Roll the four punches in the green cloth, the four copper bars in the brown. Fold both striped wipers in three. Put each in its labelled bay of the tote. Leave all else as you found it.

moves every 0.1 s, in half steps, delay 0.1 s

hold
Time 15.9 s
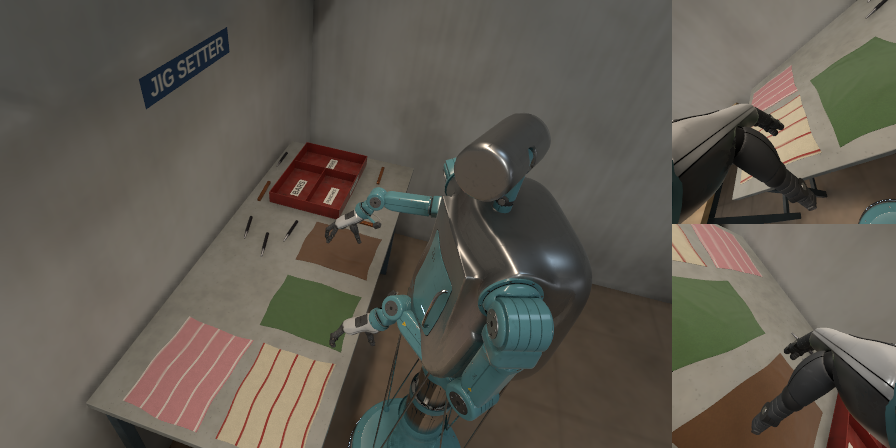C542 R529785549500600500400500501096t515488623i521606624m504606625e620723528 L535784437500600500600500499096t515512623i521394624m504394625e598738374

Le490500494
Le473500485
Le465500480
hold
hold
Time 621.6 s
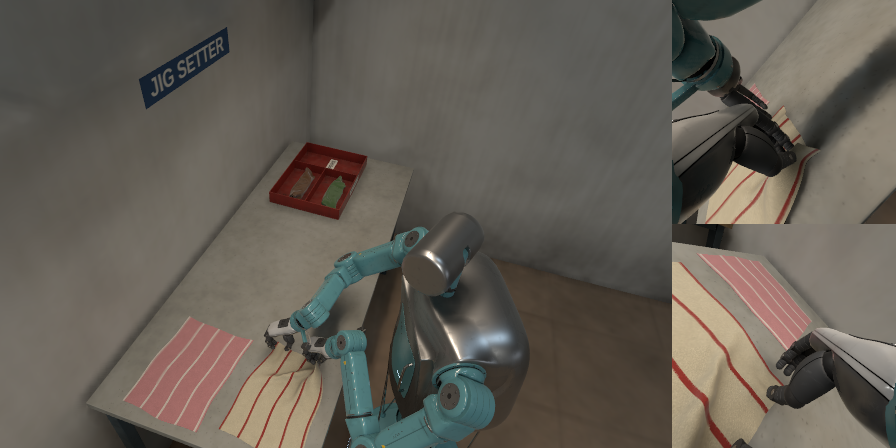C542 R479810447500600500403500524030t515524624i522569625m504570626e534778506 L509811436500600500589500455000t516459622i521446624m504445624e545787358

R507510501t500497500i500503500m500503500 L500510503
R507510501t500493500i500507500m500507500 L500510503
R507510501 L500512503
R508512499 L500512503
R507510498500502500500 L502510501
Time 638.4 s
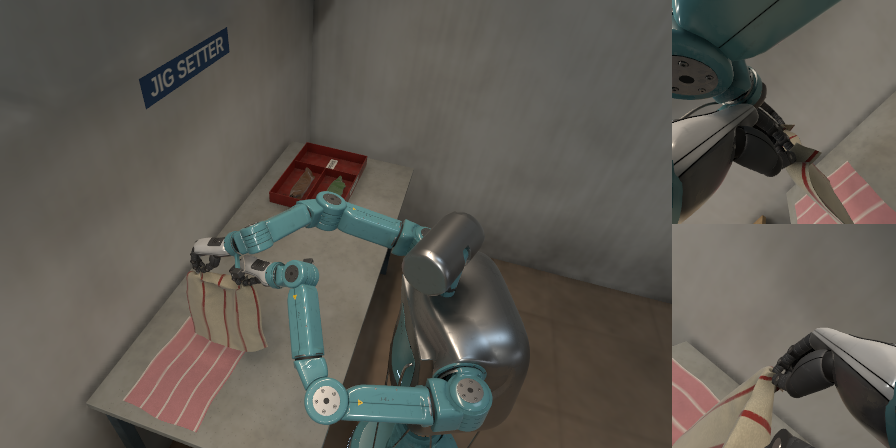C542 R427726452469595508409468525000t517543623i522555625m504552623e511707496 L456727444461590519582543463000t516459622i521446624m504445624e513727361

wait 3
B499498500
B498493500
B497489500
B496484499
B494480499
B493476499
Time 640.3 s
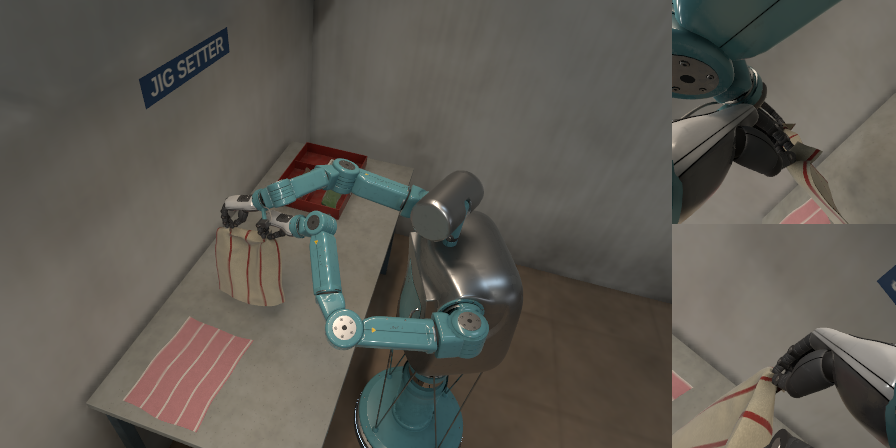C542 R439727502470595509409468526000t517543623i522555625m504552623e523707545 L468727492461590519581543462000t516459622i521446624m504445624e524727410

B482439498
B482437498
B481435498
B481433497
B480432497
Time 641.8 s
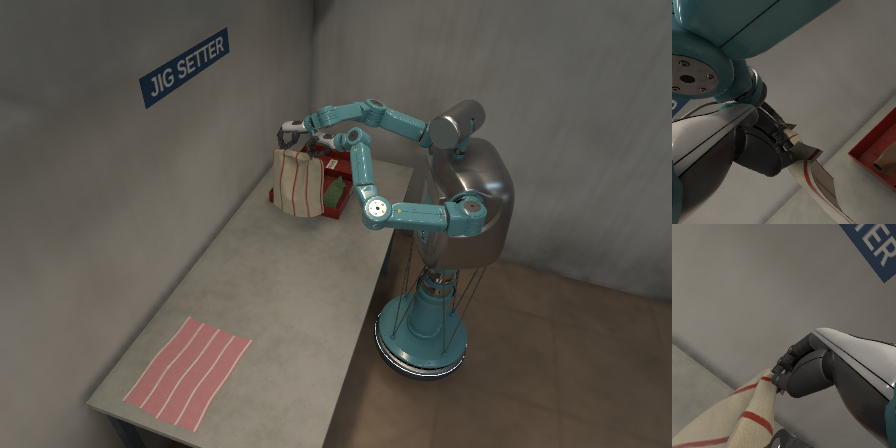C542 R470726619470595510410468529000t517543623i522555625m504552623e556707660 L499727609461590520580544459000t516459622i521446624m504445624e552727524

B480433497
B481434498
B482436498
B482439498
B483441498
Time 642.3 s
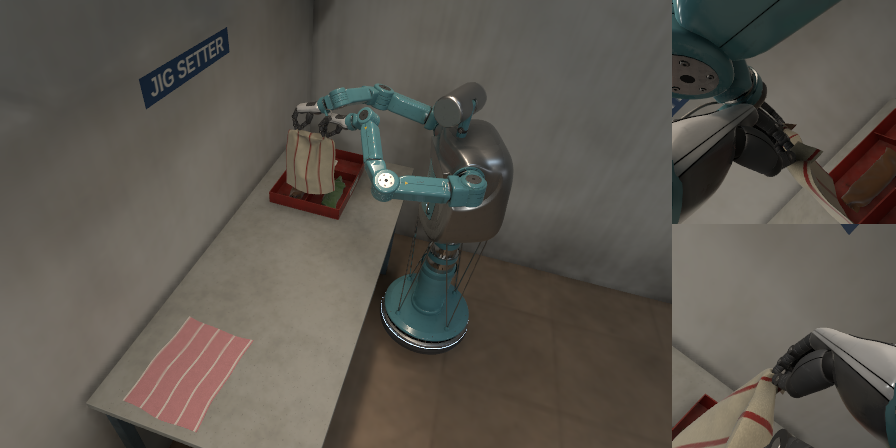C542 R481726658470595510410468530000t517543623i522555625m504552623e567707697 L510727647462590521580543458000t516459622i521446624m504445624e562727562

B484444498
B484446498
B485449498
B486452498
B487456498
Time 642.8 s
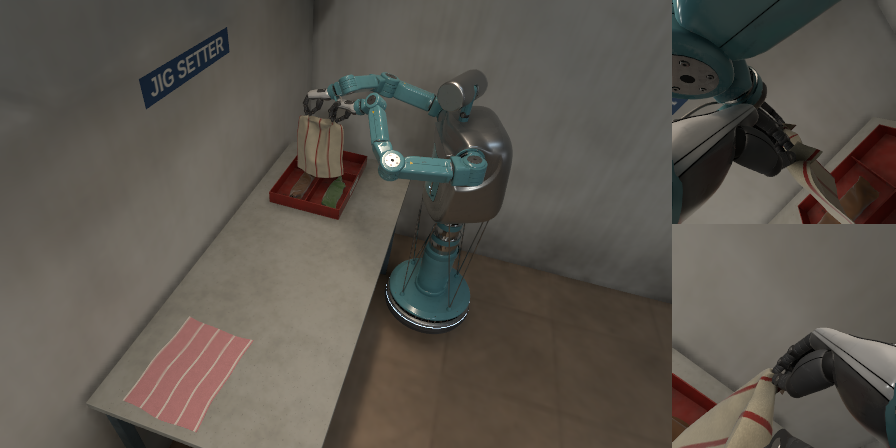C542 R490727687470595510410468530000t517543623i522555625m504552623e577707728 L518727676462590521580543458000t516459622i521446624m504445624e571727593

B488460498
B490463499
B491467499
B492471499
B492475499
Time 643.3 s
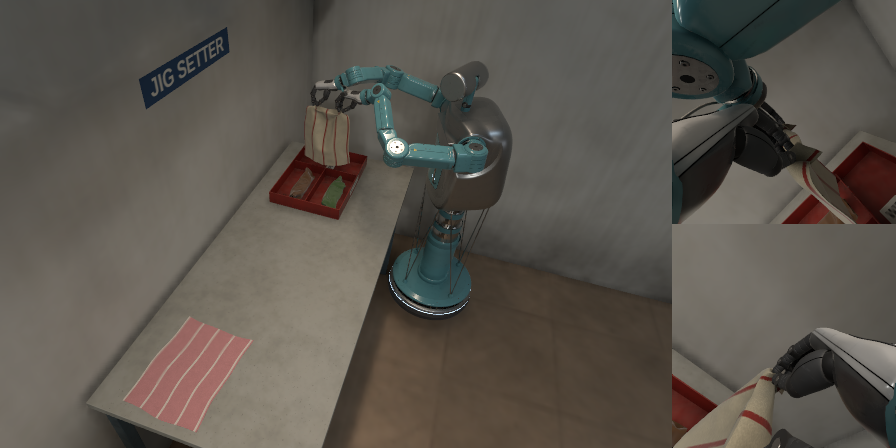C542 R497726712470595510410468531000t517543623i522555625m504552623e584707751 L526727701462590521579543457000t516459622i521446624m504445624e577727616

B494478499
B495483499
B496487499
B498492500
B499496500
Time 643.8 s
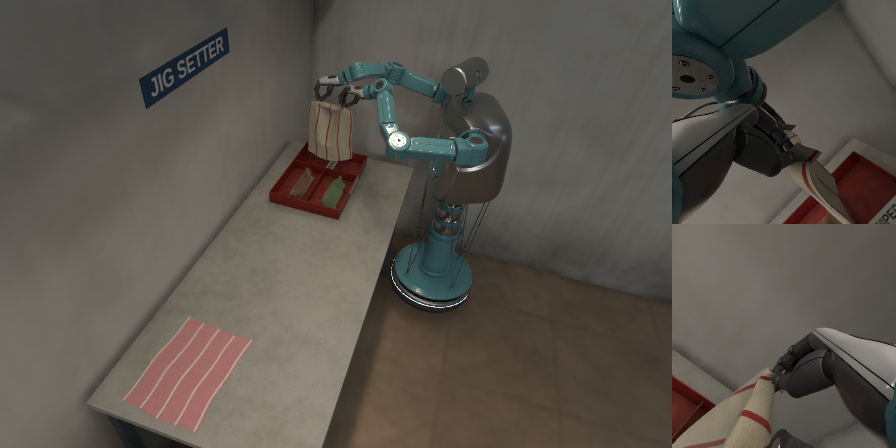C542 R501727724470595510410468531000t517544623i522555625m504552623e588707762 L530727713462590521579543457000t516459622i521446624m504445624e580727627

hold
hold
hold
hold
hold
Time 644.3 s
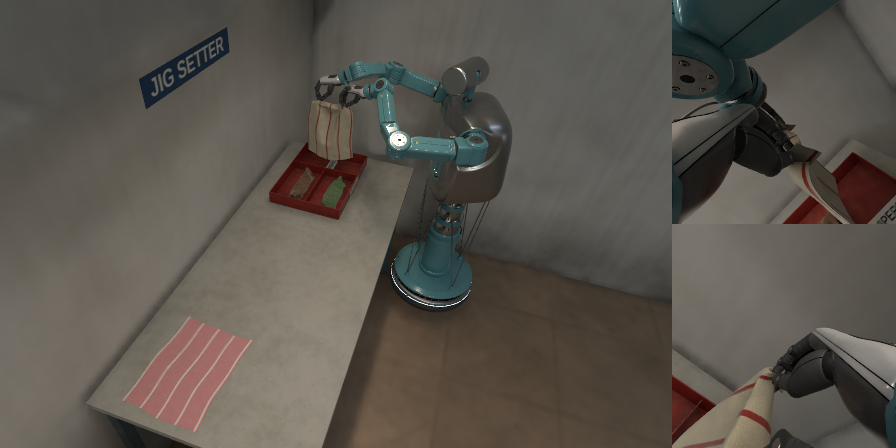C542 R501726724470595510410468531000t517544623i522555625m504552623e588707763 L530727713462590521579543457000t516459622i521446624m504445624e581727628

hold
hold
hold
hold
hold
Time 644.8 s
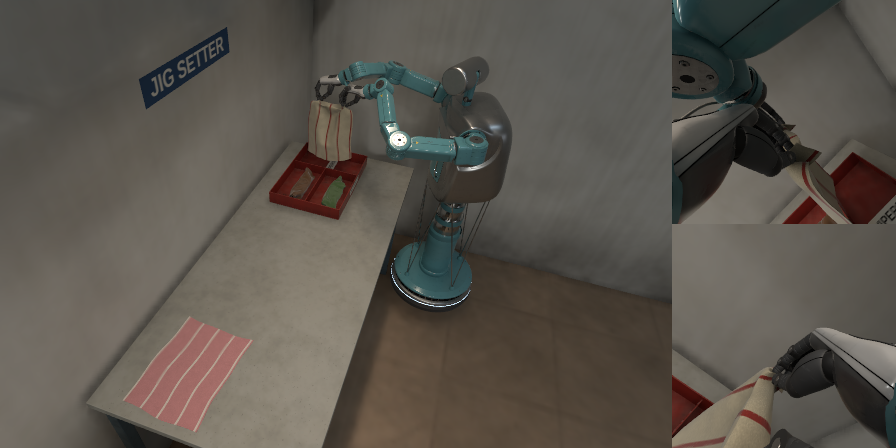C542 R501726725470595511411468531000t517543623i522555625m504552623e588707763 L530727714462590521579543457000t516459622i521446624m504445624e581727628

hold
hold
hold
hold
hold
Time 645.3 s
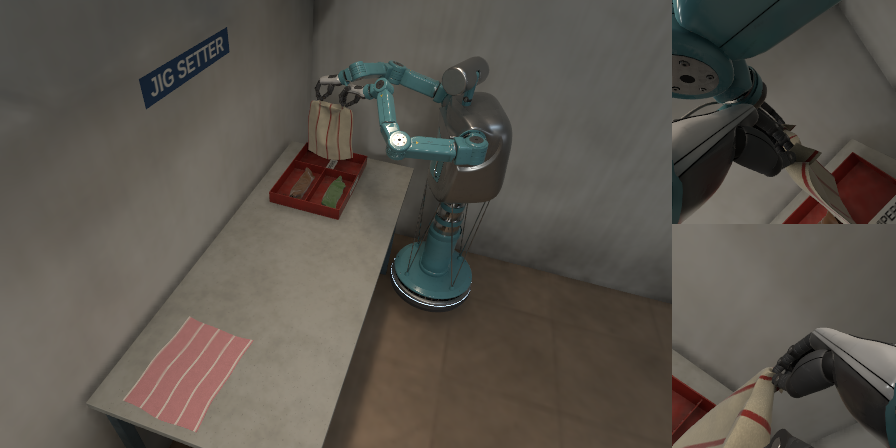C542 R501726725470595511410468531000t517544623i522555625m504552623e588707763 L530727714462590521579543457000t516459622i521446624m504445624e581727628

hold
hold
hold
hold
hold
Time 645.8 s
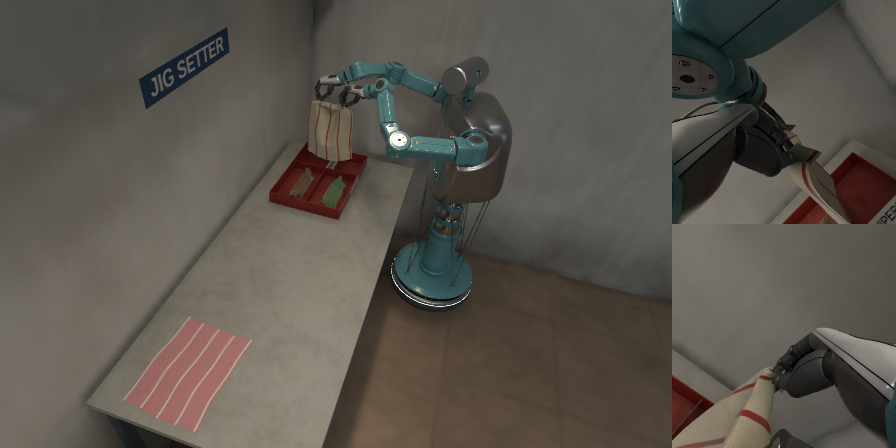C542 R501726725470595511410468531000t517544623i522555625m504552623e588707763 L530727714462590521579543457000t516459622i521446624m504445624e581727628

hold
hold
hold
R500504500 L500504500
R498510499498500499500 L500510500
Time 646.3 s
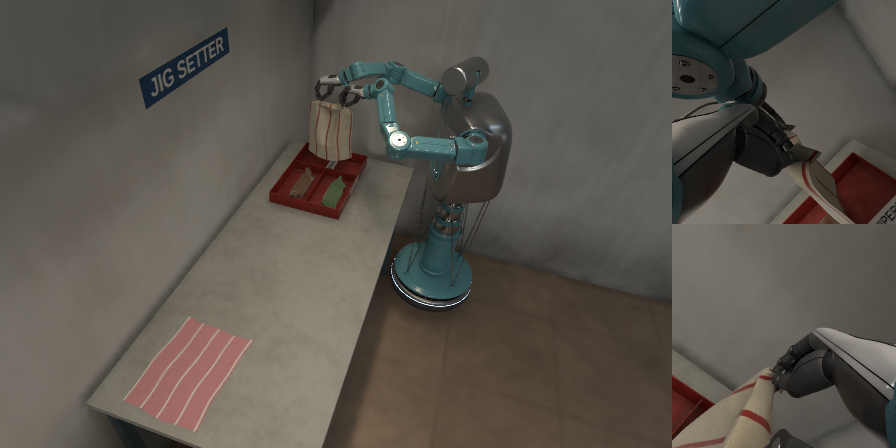C542 R501726725470595511411468531000t517544623i522555625m504552623e588707763 L530727714462590521579543457000t516459622i521446624m504445624e581727628

R497520500498498496500 L500518500498498499500
R496528499500498494500 L500526500497496497500
R497532500500498494500 L502530501
R497534500498498496500 L502532501498498496500
R497532500497498495500 L499532502
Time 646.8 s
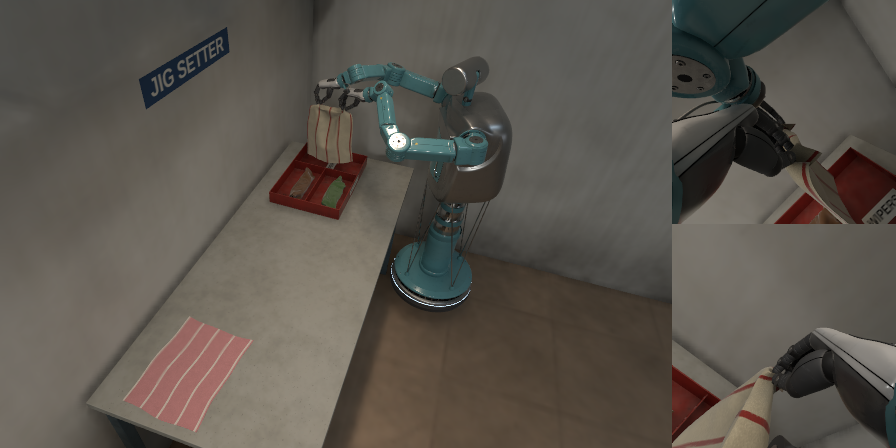C542 R501732724473596510409472531000t517544623i522555625m504552623e587710763 L530732714463591519580542458000t516459622i521446624m504445624e581729628

R497532500497498495500 L499530502497498497500
R498532499498498496500 L500530500
R499532502 L502532501500498497500
R502532507500500497500 L503530508500500497500
R504530514 L504528514
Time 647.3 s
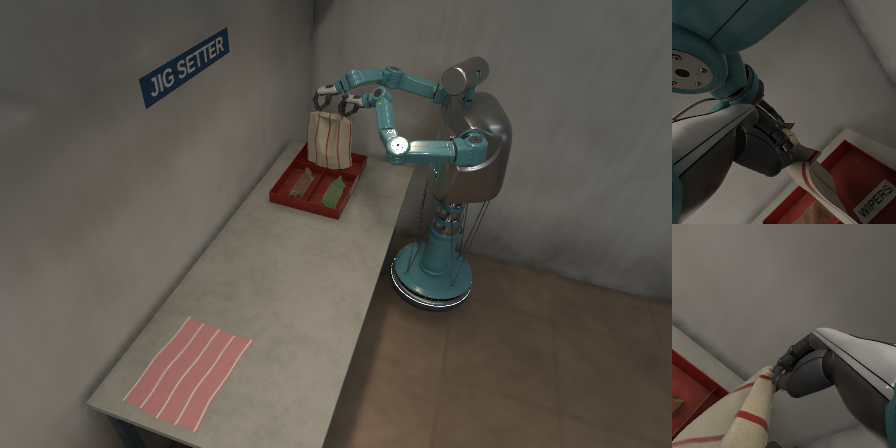C542 R500740724477597507408475530000t517544623i522555625m504552623e587714764 L530741714465592518582539459000t516459622i521446624m504445624e581734628

R506526518500500497500 L506526518498500499500
R507526519 L507526519
R507524519498500499500 L506524521498500499500
R506524521498500499500e507506522 L506526521498500496500
R506524521498500496500 L507524522e502502515
